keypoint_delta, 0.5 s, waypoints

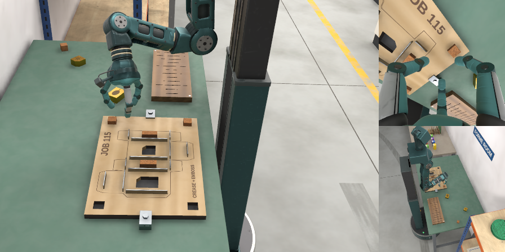R -151 773 1145, 0 100 -1, -34 1 94, 61, tips 0 -39 153, 34 20 152, -33 19 152. Base. Camera 853, 4 59 81, 100 -6 0

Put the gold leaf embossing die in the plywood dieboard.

R461509618448500494550499507t500500500i500500500m500500500 B500500500
